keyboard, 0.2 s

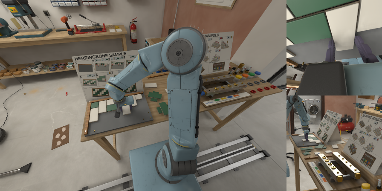R -132 501 346, 0 100 1, 97 0 25, 48. Base. Head -15 47. Camera 533, 0 73 68, 100 0 0

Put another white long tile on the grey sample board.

> f2 w1 x10
